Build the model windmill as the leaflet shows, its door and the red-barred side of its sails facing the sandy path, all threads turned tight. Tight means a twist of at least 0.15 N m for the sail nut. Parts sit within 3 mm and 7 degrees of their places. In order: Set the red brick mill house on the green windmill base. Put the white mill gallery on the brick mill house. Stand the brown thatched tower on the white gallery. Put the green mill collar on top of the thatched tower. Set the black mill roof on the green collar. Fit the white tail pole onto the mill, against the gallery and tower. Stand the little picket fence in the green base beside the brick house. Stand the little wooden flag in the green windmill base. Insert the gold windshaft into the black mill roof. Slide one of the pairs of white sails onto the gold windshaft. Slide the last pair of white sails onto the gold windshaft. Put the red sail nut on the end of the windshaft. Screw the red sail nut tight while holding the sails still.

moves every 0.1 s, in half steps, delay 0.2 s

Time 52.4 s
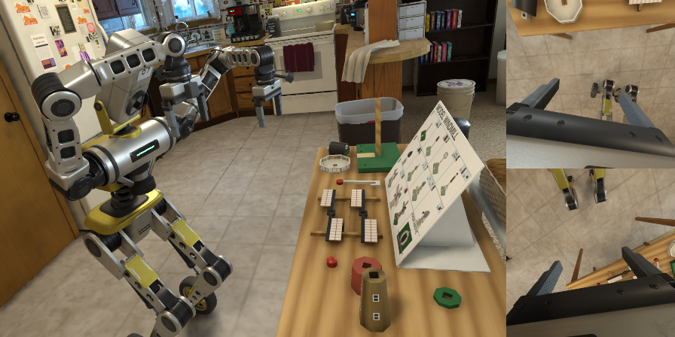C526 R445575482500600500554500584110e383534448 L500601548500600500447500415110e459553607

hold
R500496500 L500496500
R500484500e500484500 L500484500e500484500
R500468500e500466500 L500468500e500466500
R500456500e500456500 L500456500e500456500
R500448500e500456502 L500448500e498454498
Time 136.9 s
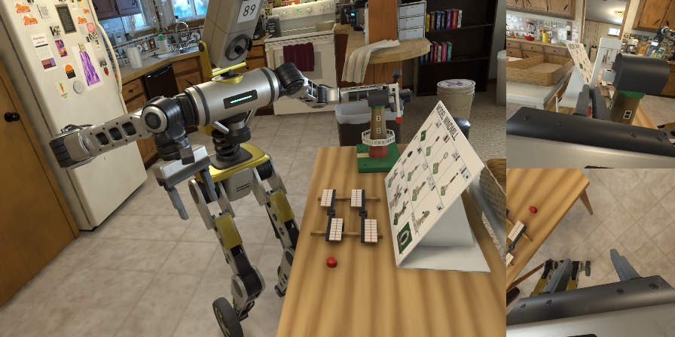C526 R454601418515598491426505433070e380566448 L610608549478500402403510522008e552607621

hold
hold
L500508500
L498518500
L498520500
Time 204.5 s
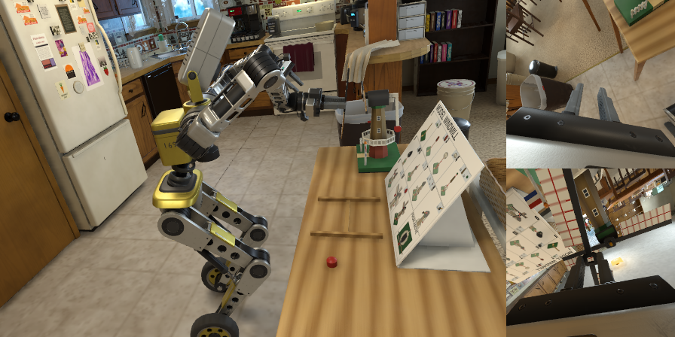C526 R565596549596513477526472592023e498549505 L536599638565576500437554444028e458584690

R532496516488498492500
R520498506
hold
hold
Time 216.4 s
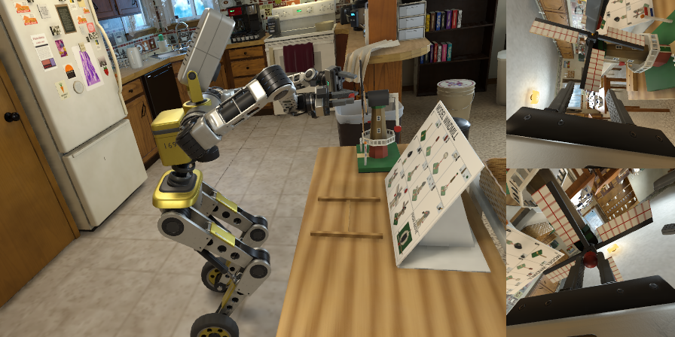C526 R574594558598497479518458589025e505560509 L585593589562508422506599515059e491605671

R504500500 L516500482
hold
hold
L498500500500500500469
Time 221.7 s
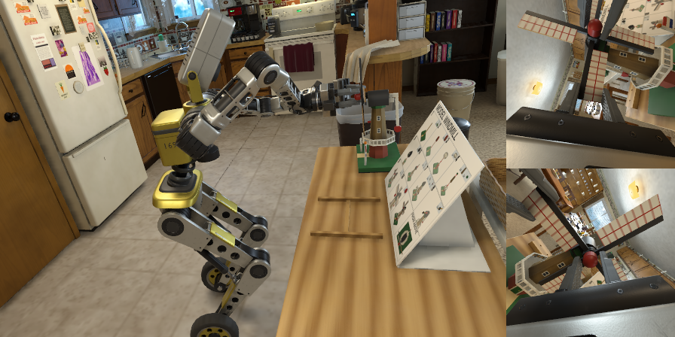C526 R579594557598497478494401484034e498551520 L590600583560492421501600490039e495621659

R500500500394504523500e500498500
R500500500392504523500e500500502
R500500500392504521500e500502498
R500500500394502521500e500500500
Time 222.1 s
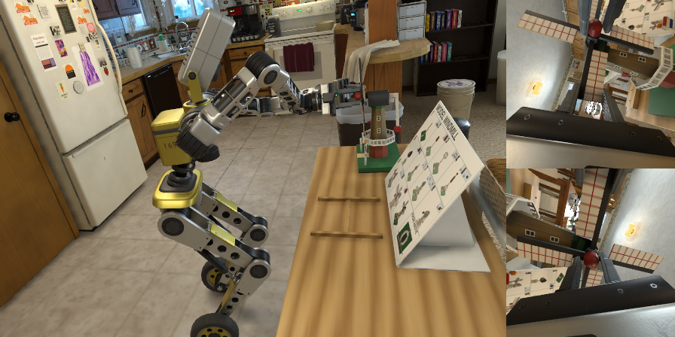C526 R579594557598497478511420559034e498551519 L590600582560492421501600490039e495621659

R500500500394502521500e500498500
R500500500392504521500e500500500
R500500500392504521500e500500502
R500500500392504521500e500500500
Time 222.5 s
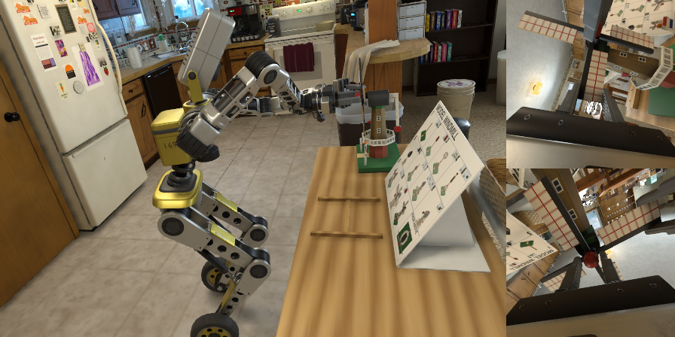C526 R579594557598497479521490597034e498550519 L590600582560492421501600490039e495621659

R500500500392504521500e502502496
R500500500394504523500e498500500
R500498500394504521500e498498502
R500500500392502521500e502500500
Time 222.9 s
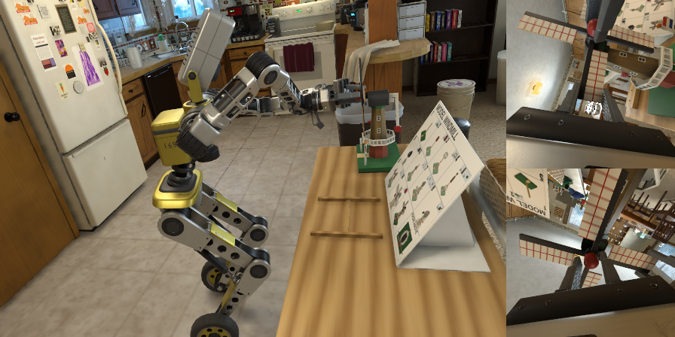C526 R579594557598497478518566573034e499551519 L590600582560492421501600490039e495621659

R500502500392504523500e500500500
R500500500394504521500
R500498502400502519500e488490516
R500500500438502513500 L500500500
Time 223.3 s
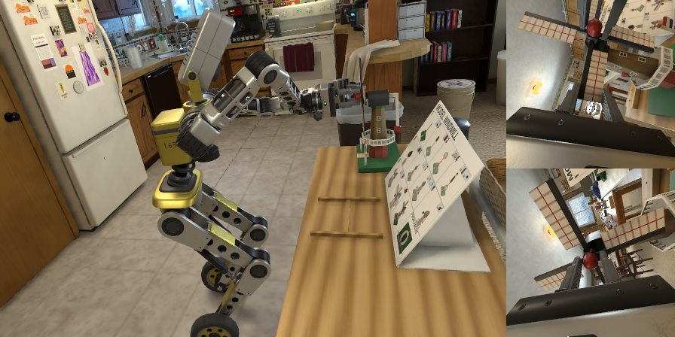C526 R579594557598497478505599512034e498551520 L590600582560492421501600490039e495621659

R500502498478502504500
R500500500496500500500
hold
hold
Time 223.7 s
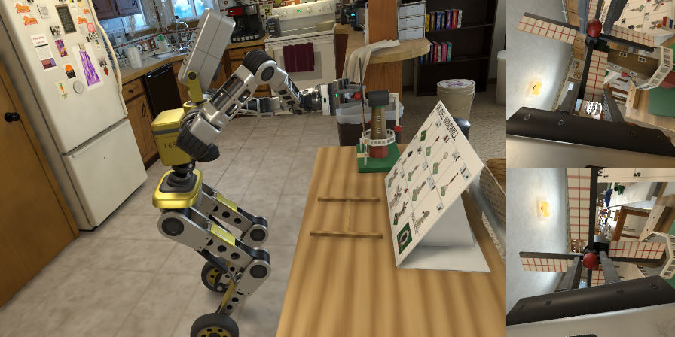C526 R579594557598497478495593465034e497549522 L590600582560492421501600490039e495621659

R500500500500500500483
hold
hold
hold
R500500500508500498500
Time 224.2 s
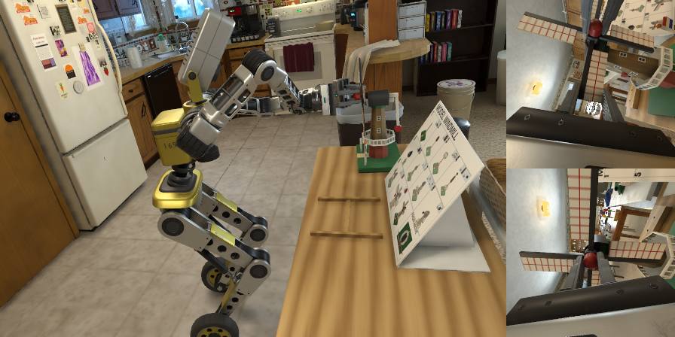C526 R579594557598497478495593464024e496549522 L590600582560492421501600490039e495621659

R500500500546498491504e516514478
R500500500584498483500
R500500500602498479500
R500500502606496479500
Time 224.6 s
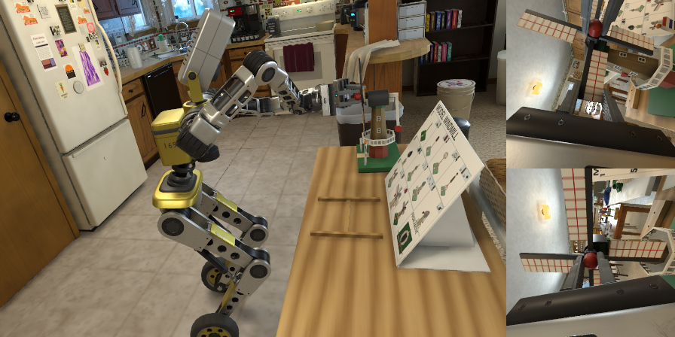C526 R579594557598497478498598478024e498550520 L590600582560492421501600490039e495621659

R500500500606496479500e530542456
R500500500606496479500
R500498500606496479500
R500498500606496479500e514528480
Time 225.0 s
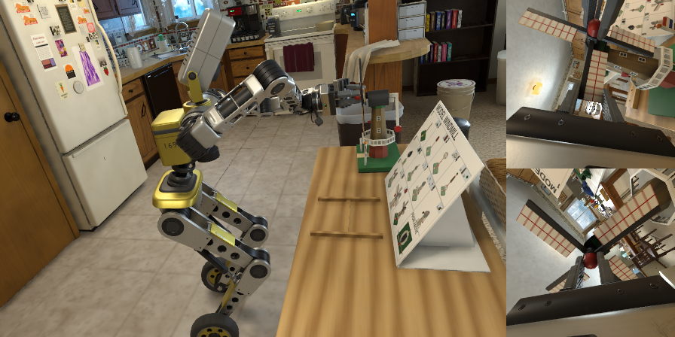C526 R579594557598497478514584553024e504558511 L590600582560492421501600490039e495621659

R500500498606498479500e506512494
R500500500606498479500e500500500
R500498500606498477500e500498502
R500498498606498477500e502504498
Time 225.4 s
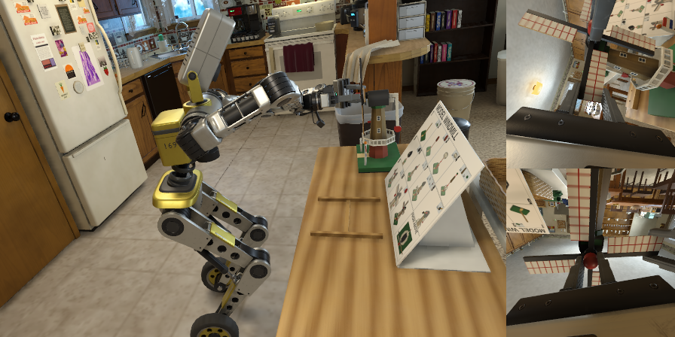C526 R579594557598498478521527594024e507564507 L590600582560492420501600490039e495621659

R500500498606496479500e500502498
R500500498606496479500e498498500
R500498498606498479500e500498502
R500500498606498479500e500498502
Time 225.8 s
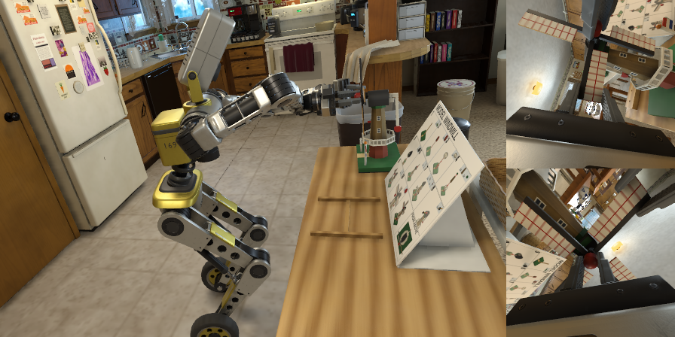C526 R579594557598497478517449584024e507565506 L590600582560492420501600490039e495621659

R500500498606498479500e498496502
R500500498606498479500e502504498
R500500498606498479500e502506498
R500500498606498477500e500502500
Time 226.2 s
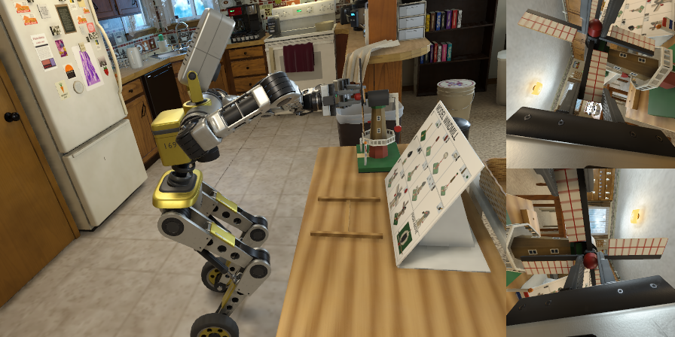C526 R579594557598498479502402522024e507564507 L590600582560492420501600490039e495621659

R500500498606498479500e500498502
R500500498606498479500e500498502
R500502498606498479500e500500502
R500502500606498479500e500502500
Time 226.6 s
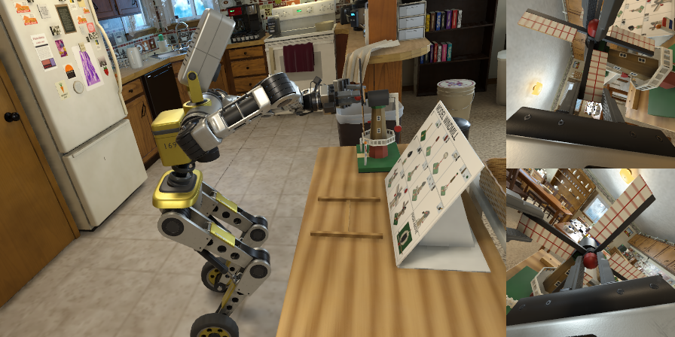C526 R579594557598497479484423438024e507565506 L590600582560492420501600490039e495621659

R500500500606498479500e502504498 L502500502
R500500498606498479500e502504498
R500502498606496479500e506516490
R500502500598498481500
